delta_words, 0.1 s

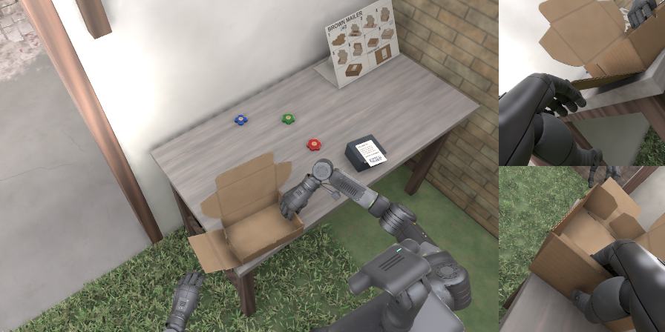R 122 1344 729, -14 99 -9, -81 -16 -57, 2, tips 17 42 122, 22 60 126, 4 59 125, -12 58 121, -27 59 109. L -212 1348 458, 18 76 62, -21 65 -73, 58, tips 15 -11 124, 21 -83 125, 4 -85 125, -13 -85 121, -28 -87 110. Base. Camera 2153, -3 81 58, 100 3 0

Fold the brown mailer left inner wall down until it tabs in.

R right 1 down 8 near 1 tipright 1 close 2t501534479i497474488m501487494r500497499l500500500 L right 10 up 2 away 35 tipaway 2 cw 7 open 2t500502500i500500500m500501500r500500500l500500500 B500500500
